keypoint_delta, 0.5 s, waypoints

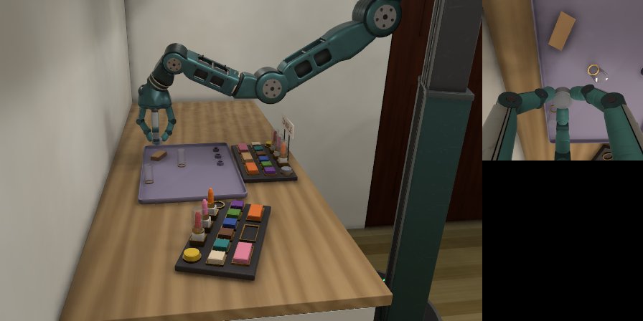R -237 408 1180, -1 100 0, 93 1 -37, 24, tips 0 -21 152, 18 10 152, -17 10 152. Base. Camera 510, 1 37 93, 100 -2 0

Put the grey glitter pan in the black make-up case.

R607495355512501488489501511t500510495i487492493m513492493 B500500500
